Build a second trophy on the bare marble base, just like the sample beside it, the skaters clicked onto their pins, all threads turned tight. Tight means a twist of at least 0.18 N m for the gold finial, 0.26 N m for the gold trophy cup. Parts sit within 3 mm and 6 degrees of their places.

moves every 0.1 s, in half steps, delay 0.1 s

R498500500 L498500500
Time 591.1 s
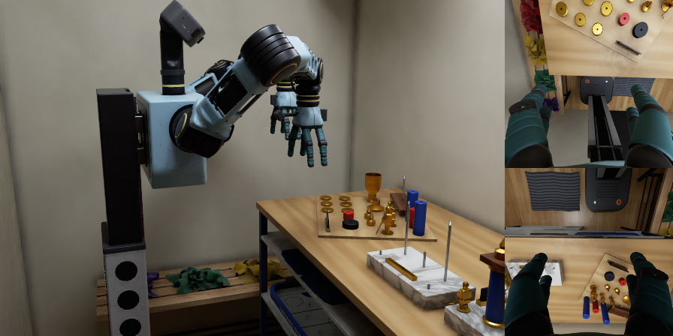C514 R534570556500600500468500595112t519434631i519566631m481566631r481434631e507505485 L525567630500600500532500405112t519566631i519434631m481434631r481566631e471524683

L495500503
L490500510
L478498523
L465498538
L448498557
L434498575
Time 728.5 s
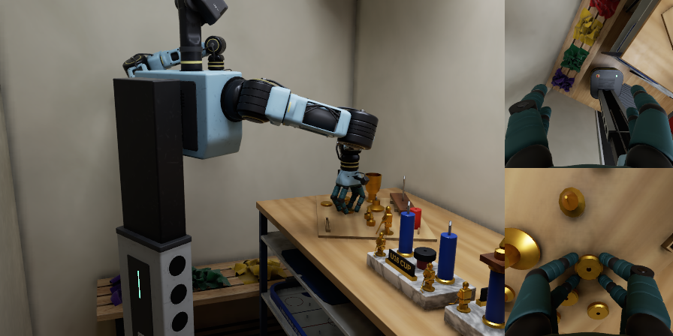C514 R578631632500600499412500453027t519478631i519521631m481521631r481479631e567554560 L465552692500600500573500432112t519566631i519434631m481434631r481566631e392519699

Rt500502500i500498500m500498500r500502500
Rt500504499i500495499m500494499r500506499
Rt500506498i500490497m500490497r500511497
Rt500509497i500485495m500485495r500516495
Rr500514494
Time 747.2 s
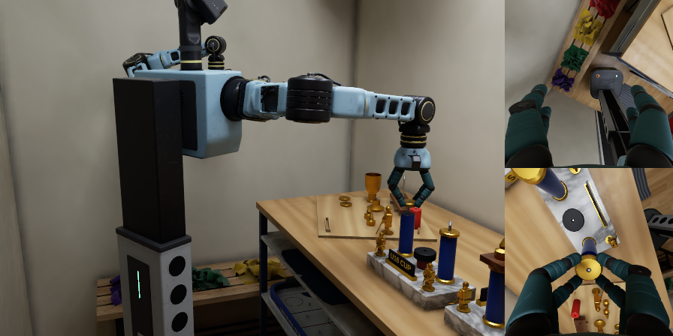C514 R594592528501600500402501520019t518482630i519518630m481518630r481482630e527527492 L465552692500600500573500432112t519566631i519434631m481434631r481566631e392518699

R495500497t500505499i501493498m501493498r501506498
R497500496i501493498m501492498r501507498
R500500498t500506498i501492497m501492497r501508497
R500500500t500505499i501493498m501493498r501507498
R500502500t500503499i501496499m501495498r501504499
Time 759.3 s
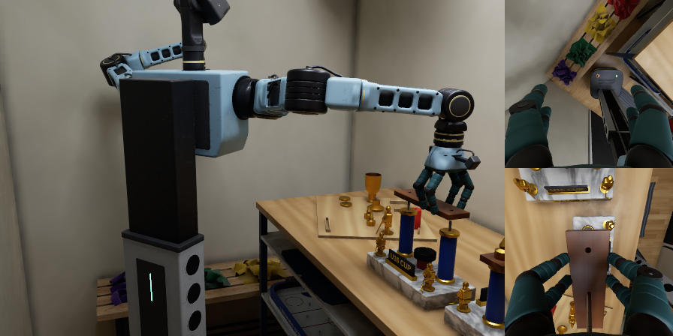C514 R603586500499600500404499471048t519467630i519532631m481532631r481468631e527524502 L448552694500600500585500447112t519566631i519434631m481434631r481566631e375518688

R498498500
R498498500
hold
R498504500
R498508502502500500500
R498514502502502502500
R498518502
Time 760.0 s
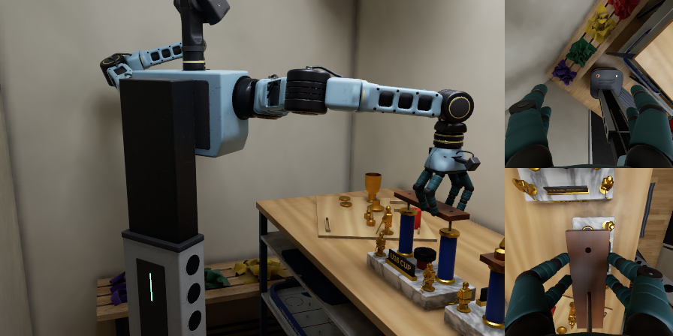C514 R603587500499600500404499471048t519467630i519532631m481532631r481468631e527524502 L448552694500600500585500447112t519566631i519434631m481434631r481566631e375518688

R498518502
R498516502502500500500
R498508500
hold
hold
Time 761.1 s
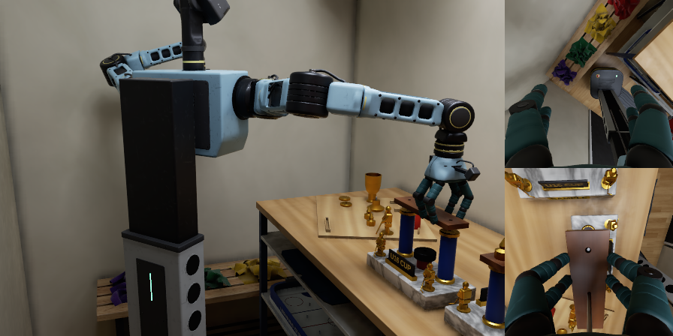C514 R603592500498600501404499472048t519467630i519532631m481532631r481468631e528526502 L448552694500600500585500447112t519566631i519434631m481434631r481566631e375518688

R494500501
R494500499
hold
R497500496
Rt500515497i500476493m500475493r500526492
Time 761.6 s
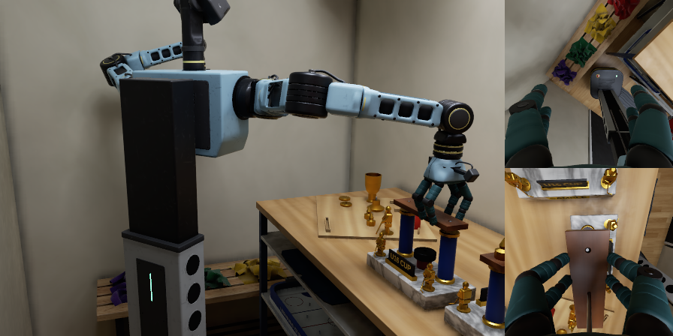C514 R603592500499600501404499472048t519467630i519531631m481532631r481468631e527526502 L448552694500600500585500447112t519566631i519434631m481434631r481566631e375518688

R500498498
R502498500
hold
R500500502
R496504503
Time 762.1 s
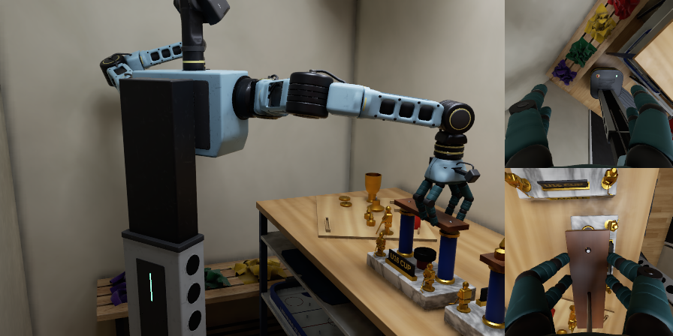C514 R603592500499600501404499472048t519467630i519531631m481532631r481468631e528526502 L448552694500600500585500447112t519566631i519434631m481434631r481566631e375518688

R496508503
R496512501
R496512499
hold
R498504500
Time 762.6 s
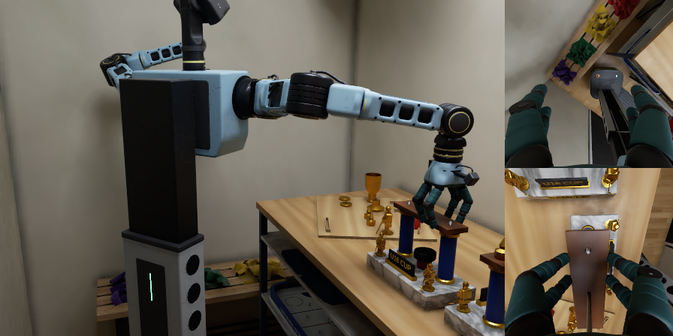C514 R603595500499600501404499472048t519467630i519531631m481532631r481468631e528526502 L448552694500600500585500447112t519566631i519434631m481434631r481566631e375518688

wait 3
Rt500511498i500481495m500481495r500520495
Rt500504500i500494499m500493499r500507499
Rt500499500i500501500m500501500r500499500
Rt500497500i500503500m500503500r500497500
Rt500495500i500505500m500505500r500495500
Rt500492500i500509500m500508500r500492500
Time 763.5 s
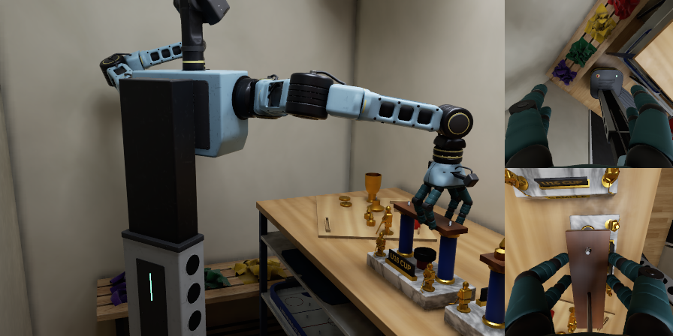C514 R603595500499600501404499472053t519465631i519534631m481534631r481465631e528527502 L448552694500600500585500447112t519566631i519434631m481434631r481566631e375518688

Rt500494500i500507500
Rm500504500r500496500
Ri500501500
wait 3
R498494498 L498496500
R498482498e498488498 L498484500e500484500
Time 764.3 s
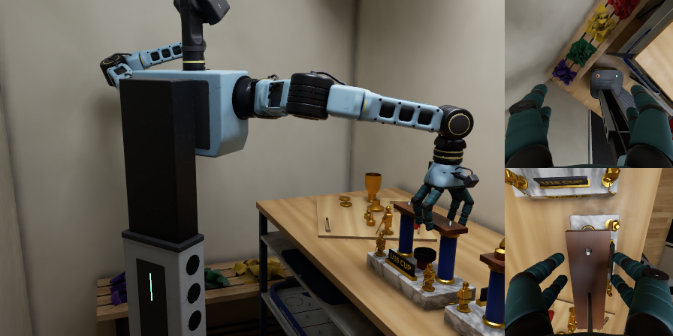C514 R603595500499600502404499472066t519459631i519541631m481541631r481459631e528527502 L448552694500600500585500447112t519566631i519434631m481434631r481566631e375518688

R498464498e498470498 L498466500e500466500
R498446500e498452498 L498446500e500448500
R496432501e498442500 L496434499e502440500
R496434501e498442500 L496434499e502442500
R496440501e500446500 L498442498e502446500
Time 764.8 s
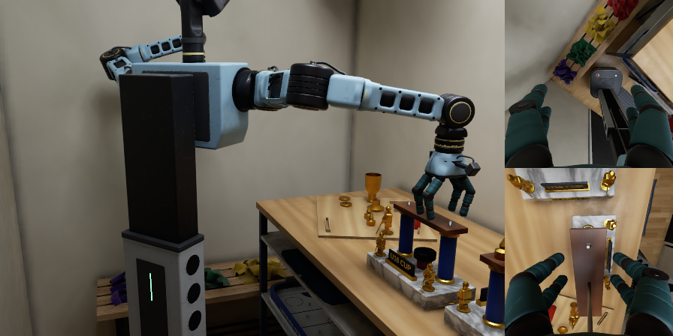C514 R603586500499600502404499472066t519459631i519541631m481541631r481459631e528518502 L448543694500600500585500447112t519566631i519434631m481434631r481566631e375509688

R498450500e500452500 L498452500e500452500
R498454500e500454500 L498456500e500454500
R498464500e502458500 L498466500e498458500
Re502470500 Le498470500
hold
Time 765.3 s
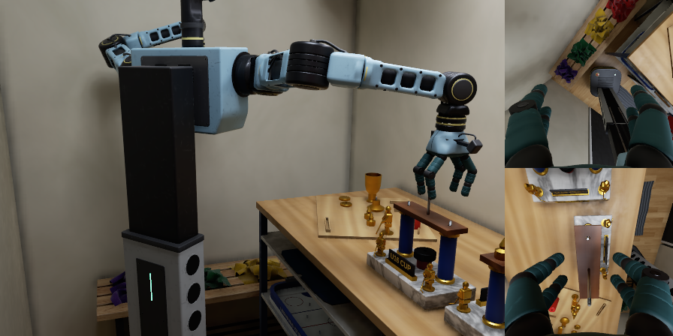C514 R603577500499600502404499472066t519459631i519541631m481541631r481459631e528510502 L448534694500600500585500447112t519566631i519434631m481434631r481566631e375501688

L496498501
hold
hold
hold
R494512511500494500500t500503500i500497500m500497500r500503500
R489524525500484500500t500513500i500488500m500488500r500512500
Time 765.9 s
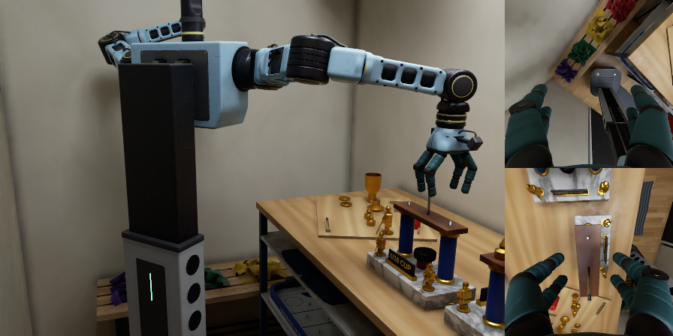C514 R603576500499600502404499472066t519459631i519541631m481541631r481459631e528508502 L448533694500600500585500447112t519566631i519434631m481434631r481566631e375499688

R476528554500468500500i500488500m500488500r500512500
R466522582500454498500t500512500i500488500m500488500r500512500
R454510615500436498500t500512500i500488500m500488500r500512500e476494495
R447504641500422500500t500508500m500492500e485494497
R444498656500414500500t500506499i500489498m500489498r500511498e498496500
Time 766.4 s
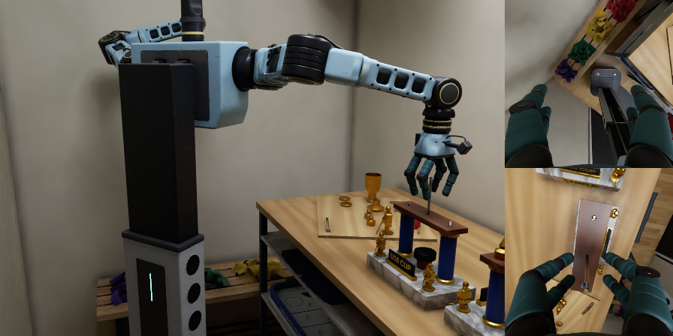C514 R597581515499600500416499446034t519476631i519526631m481526631r481474631e524507501 L448533694500600500585500447112t519566631i519434631m481434631r481566631e375499688

R447498662500410500500t500503500i500496500m500496500r500504500e513496503
R454498663502408500500t500506498i500490497m500490497r500510497e533498510
R459500661502406500500t500515495i500478491m500478491r500522491e555502517
R468500662502406502500t500503500i500494499m500494499r500506499e574510524
R476504662502406502500t500509497i500485494m500485494r500515494e595514538
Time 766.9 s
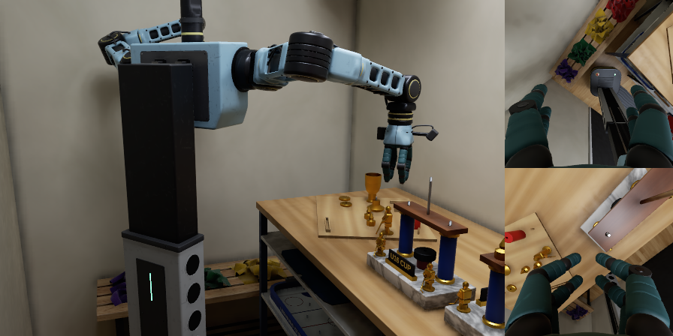C514 R588581548500600499466499406005t519488628i519509627m481509627r481491627e532507503 L448533694500600500585500447112t519566631i519434631m481434631r481566631e375499688

R486520660502408502500t500492504i500512505m500512505r500488505e610520551
R494544658502408500500e623524571
R502572659502408500500i500514505
R510594659502406500500
R518610658502408500500
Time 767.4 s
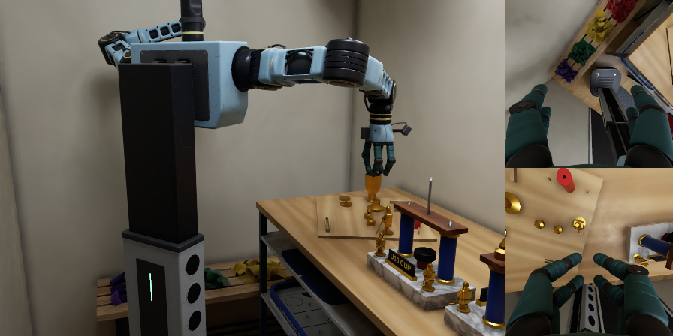C514 R586589581499600498531499405019t519482631i519517630m481517631r481483631e557512519 L448533694500600500585500447112t519566631i519434631m481434631r481566631e375499688

R521616653504410499500
R520616637504418499500
R518608617504430497500
R513586585504448497500
R510560557504464497500
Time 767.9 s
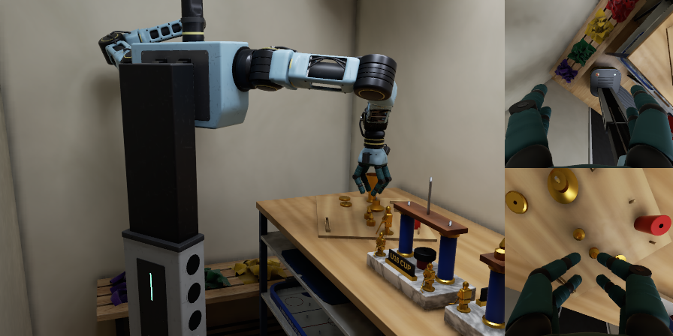C514 R591612609499600499578500438022t519481631i519519631m481519631r481481631e574522547 L448533695500600500585500447112t519566631i519434631m481434631r481566631e375499688

R504532532
hold
hold
R500500500
hold
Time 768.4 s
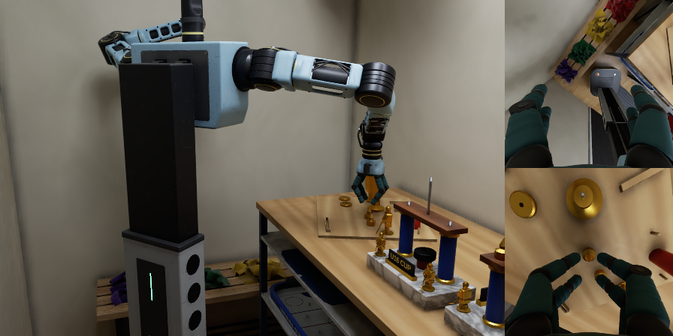C514 R592618615500600500585500448022t519481631i519519631m481519631r481481631e575524551 L448533694500600500585500447112t519566631i519434631m481434631r481566631e375499688

hold
R500512498
R500526498
R500548498
R498560498e502520532
R498560498e503518534
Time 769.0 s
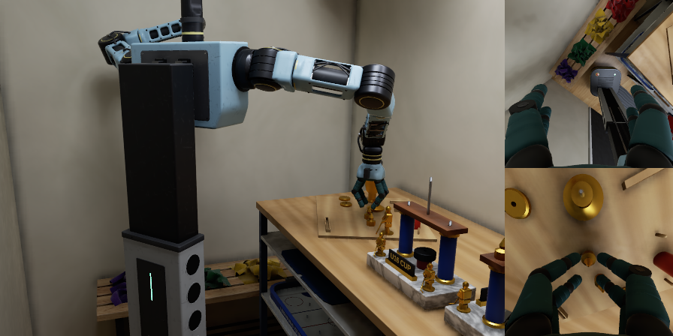C514 R592625615500600500585500447022t519481631i519519631m481519631r481481631e575526554 L448533694500600500585500447112t519566631i519434631m481434631r481566631e375499688

R498548498
R498530498
hold
hold
Rt500506500i500496500m500495500r500505500
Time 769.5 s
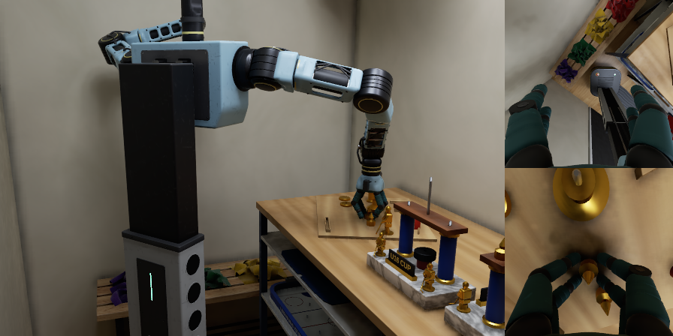C514 R592631615500600500585500447022t519481631i519519631m481519631r481481631e575528558 L448533694500600500585500447112t519566631i519434631m481434631r481566631e375499688

hold
Rt500506500i500495500m500495500r500505500
Rt500506500i500495500m500495500r500505500
Rt500506500i500495500m500495500r500505500
Rt500506500i500495500m500495500r500505500
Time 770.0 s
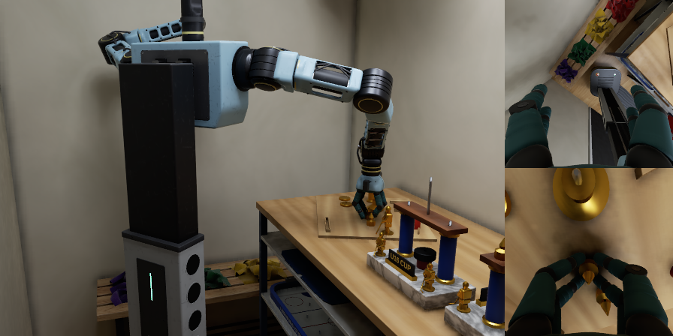C514 R592631615500600500585500447007t519490631i519513631m481512631r481488631e575528557 L448533695500600500585500447112t519566631i519434631m481434631r481566631e375499688

Rt500506500i500495500m500495500r500505500
Rt500501500i500495500m500499500r500505500
Ri500495500r500501500
Ri500495500m500501500
Rt500506498i500496498m500493498r500506498
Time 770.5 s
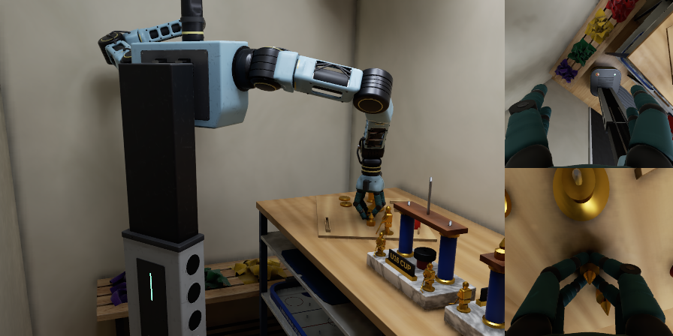C514 R592631615500600500585500447000t519492632i519508632m481511631r481491632e575528557 L448533695500600500585500447112t519566631i519434631m481434631r481566631e375499688

Rt500512495i500489494m500485493r500515493
Rt500516492i500482489m500477488r500523487
Rt499515492i500479488m500479489r500522488
Rt499514492r500517490
Rt499511494
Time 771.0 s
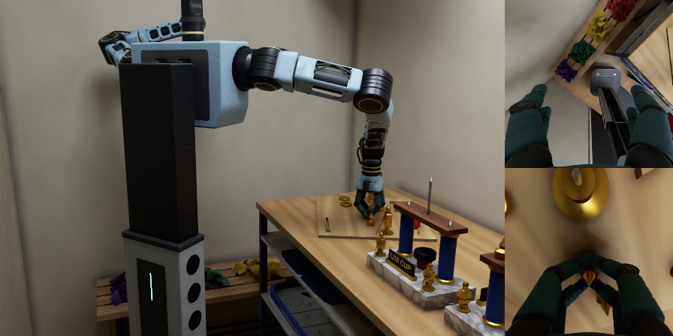C514 R592631615500600500585500447000t520499629i519505630m481503629r481497629e575528557 L448533694500600500585500447112t519566631i519434631m481434631r481566631e375499688

hold
hold
R500484498
R500466498
R500434498
R501410494
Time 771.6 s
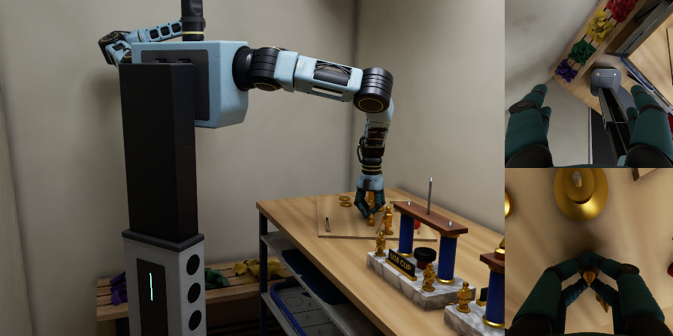C514 R592628615500600500585500447000t520499629i519505630m481503629r481497629e575526555 L448533695500600500585500447112t519566631i519434631m481434631r481566631e375499688

R507398476500498500500
R515398452
R526406419498496500500
R539410390498496500500
R547416362498494500500
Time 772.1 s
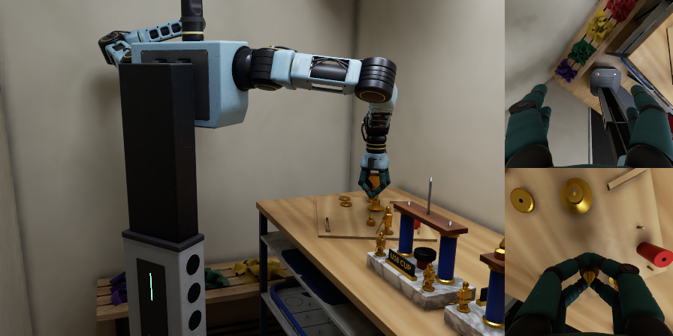C514 R595609607501600500586500449000t520499629i519505630m481503629r481497629e571518539 L448533695500600500585500447112t519566631i519434631m481434631r481566631e375499688

R550416345500494500500
R548418337500494500500e427472394
R546418334498494500500e422478406
R538418335498492502500
R532418336498492502500
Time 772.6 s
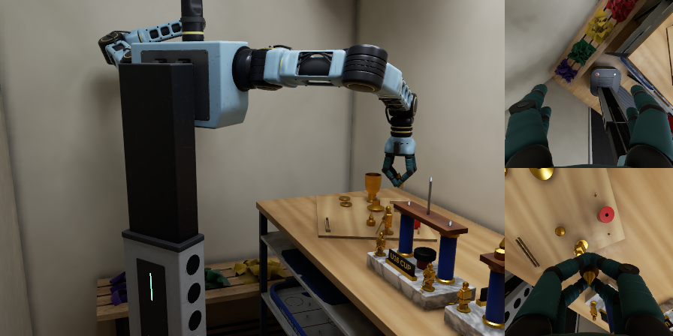C514 R605593579501600501588499452000t520499629i519505630m481503629r481497629e560513521 L448533694500600500585500447112t519566631i519434631m481434631r481566631e375499688

R526418338498492500500
R520416339e428488449 L498500498
R512416338498494500500
R504416340498494500500
R496426340500492500500
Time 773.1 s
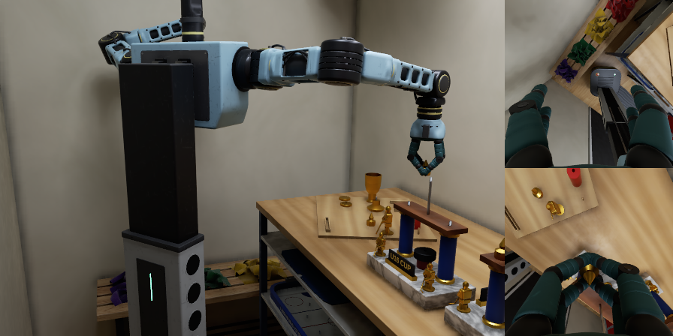C514 R610575542500600500590500457000t520499629i519505630m481503629r481497629e541509507 L448533694500600500585500447112t519566631i519434631m481434631r481566631e375499688

R490440341e448492476
R484466342498494500500e451500479
R479494347498494500500
R477530356498494500500
R478562372498494500500
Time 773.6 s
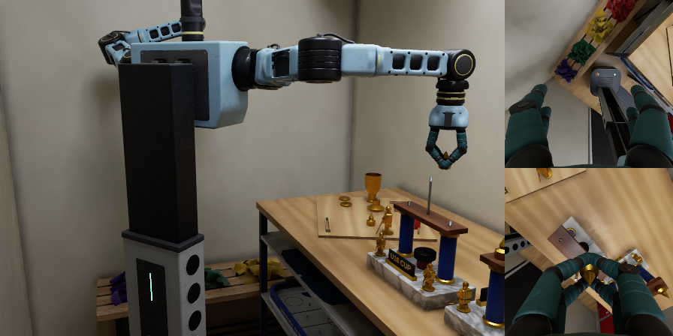C514 R608566510500600501592500461000t520499629i519505630m481503629r481497629e531508503 L448533694500600500585500447112t519566631i519434631m481434631r481566631e375499688

R481586398
R485596426498496498500
R491584457e504532499
R494562479e504526499
R496532493e501518504
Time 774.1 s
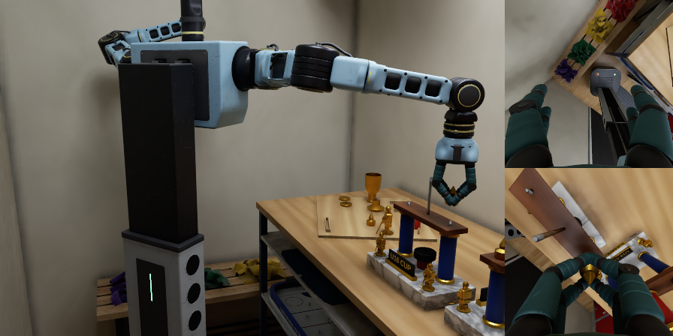C514 R605583493500600501593500464000t520499629i519505630m481503629r481497629e531514502 L448533694500600500585500447112t519566631i519434631m481434631r481566631e375499688

R498512498
Rt499509495i500484492m500486492r500515492
Rt499507497i500488494m500489494r500511494
hold
Ri500487493r500512494
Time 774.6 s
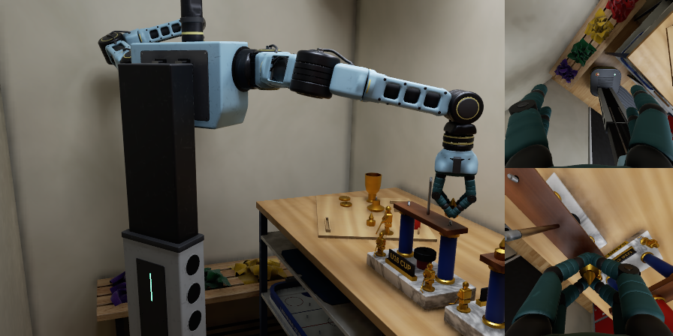C514 R605586492501600500593499464000t520499629i519505630m481503629r481497629e531515502 L448533694500600500585500447112t519566631i519434631m481434631r481566631e375499688

R496502501t499508496
R496506501i500486493m500488494r500513493
R494512501
R496518501
R496520501i500485492m500487493r500514493
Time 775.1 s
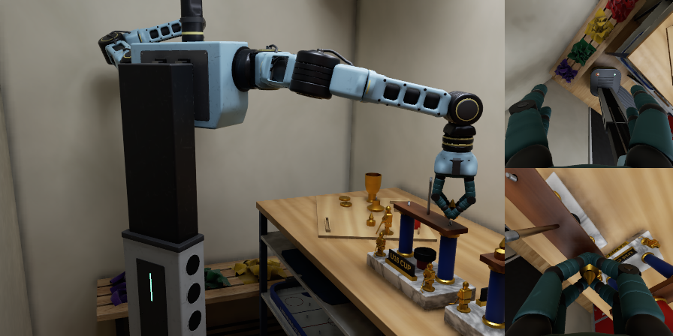C514 R605587492501600500593499464000t520499629i519505630m481503629r481497629e531515502 L448533694500600500585500447112t519566631i519434631m481434631r481566631e375499688

R498520500
R496514501
Rr500514492
Rr500514492
Rt499510494i500482490m500485491r500516490
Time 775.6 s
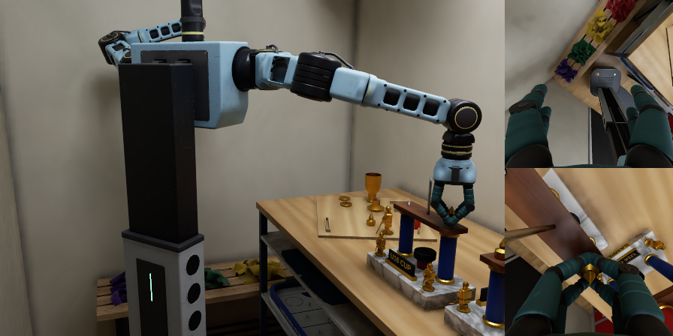C514 R605591492501600500593499464000t520500629i519505630m481503629r481498629e531516502 L448533694500600500585500447112t519566631i519434631m481434631r481566631e375499688

Rt499511494i500480489m500482490r500518489
hold
R498500500500504500500m500482489
R498500500500524500500
R498500500500550500500
R498500500500588500500e500502500
R498500500500620500500
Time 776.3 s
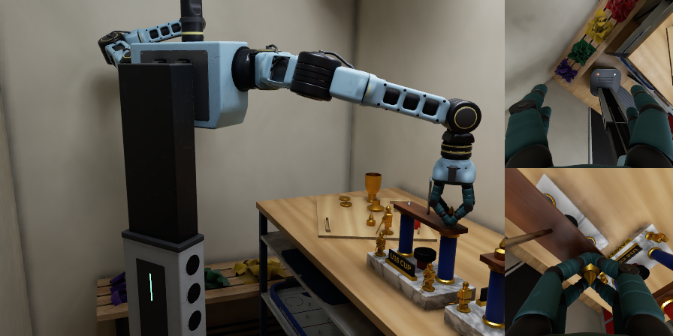C514 R605591493501600500582499443000t520500629i519506631m481504630r481498629e531516503 L448533694500600500585500447112t519566631i519434631m481434631r481566631e375499688

R498500500502642500500
R500500500502650500500i500479488e502498502
R500500500500652500500
R500502500500652500500
R498502498500652500500e502494502
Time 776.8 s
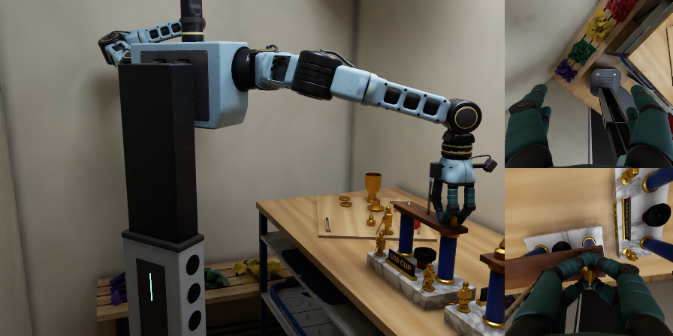C514 R605591493500600500492500400000t520500629i519506631m481504629r481498629e532515503 L448533694500600500585500447112t519566631i519434631m481434631r481566631e375499688

R498502498500652500500
R498500498500652500500e502498502
R498500498500650500500
R498500498500650500500
R498502498500652500500e502494502
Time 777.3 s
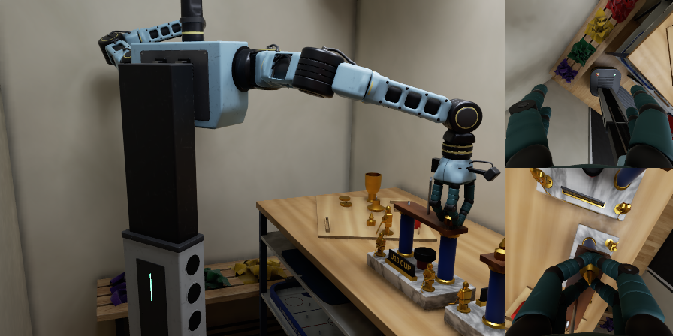C514 R605591493500600500409500460000t520499629i519506631m481504629r481498629e533514503 L448533694500600500585500447112t519566631i519434631m481434631r481566631e375499688

R497502496500652500500
R495502497500652500500
R495502497500652500500e504494501
R496502499500652500500
R496500499500652500500e498496500
